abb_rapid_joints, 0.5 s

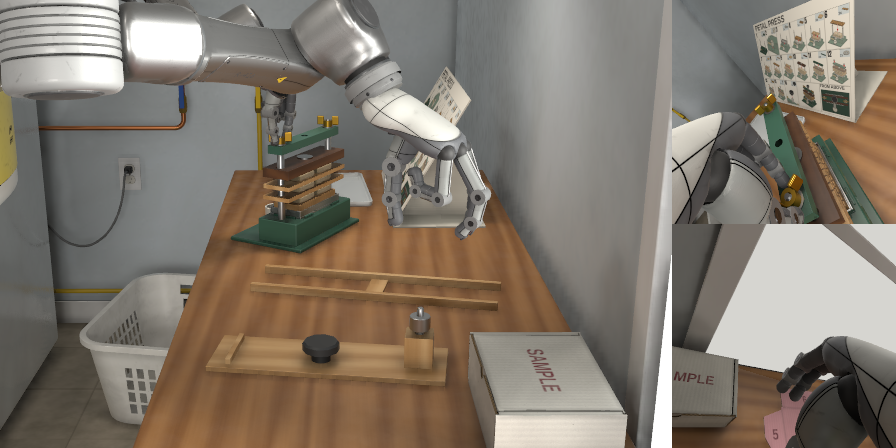R joints 90 69 -87 111 63 -81 97, 703 -296 301, 0 0 -100, 86 -51 0, 66, tips 12 10 134, 26 92 136, 7 92 135, -11 44 71. L joints 104 97 -125 136 54 -81 129, 502 484 219, 0 0 -100, -44 -90 0, 10, tips 16 -33 134, 16 -72 135, 7 -47 80, -11 -44 71. Torso joints 732. Base. Camera 584 -1365 639, 1 95 -31, 100 -1 0
T_ROB_R: MoveAbsJ [90.5,68.6,-86.6,111.1,62.6,-80.7,96.7], vmax, fine, tool0;
T_ROB_R: g_MoveTo 66.1;
T_ROB_R: Set_thumb [11.9,9.7,134.0];
T_ROB_R: Set_index [25.6,91.8,135.7];
T_ROB_R: Set_middle [6.9,92.2,135.1];
T_ROB_R: Set_ring [-10.8,43.6,71.4];
T_ROB_L: MoveAbsJ [104.3,96.9,-124.7,136.3,54.1,-80.8,129.3], vmax, fine, tool0;
T_ROB_L: g_MoveTo 10.3;
T_ROB_L: Set_thumb [15.6,-32.6,134.3];
T_ROB_L: Set_index [16.5,-71.6,135.4];
T_ROB_L: Set_middle [7.2,-46.6,79.9];
T_ROB_L: Set_ring [-10.7,-43.6,70.8];
Set_torso [732.5];
Set_base [0.0,0.0,0.0];

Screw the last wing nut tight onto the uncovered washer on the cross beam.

T_ROB_R: MoveAbsJ [90.5,68.5,-86.6,110.9,62.6,-80.6,96.7], vmax, fine, tool0;
T_ROB_R: Set_thumb [11.8,10.0,133.9];
T_ROB_R: Set_middle [6.9,92.3,135.1];
T_ROB_R: Set_ring [-10.8,43.9,71.0];
T_ROB_L: MoveAbsJ [99.5,111.2,-123.3,134.2,45.6,-44.3,75.2], vmax, fine, tool0;
T_ROB_L: g_MoveTo 0.0;
T_ROB_L: Set_thumb [16.0,-39.1,133.6];
T_ROB_L: Set_index [16.6,-63.4,135.5];
T_ROB_L: Set_middle [7.1,-46.6,79.4];
T_ROB_L: Set_ring [-10.8,-43.6,70.9];
